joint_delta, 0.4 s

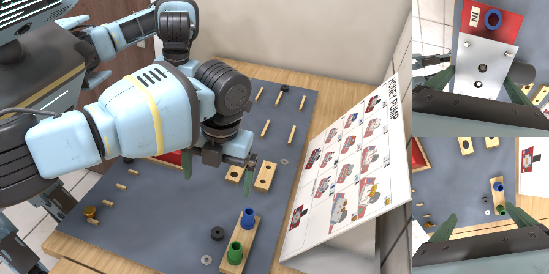R joints 139 1 -102 60 -66 92 -34, 570 9 155, 0 0 -100, 100 1 0, 110. L joints 132 69 -84 134 108 -101 -23, 352 287 125, 0 0 -100, 100 0 0, 110. Torso joints 396. Base. Camera 717 -426 626, -29 73 -62, 93 38 1

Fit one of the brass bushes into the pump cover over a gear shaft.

L535458532477557468535500 B500500500
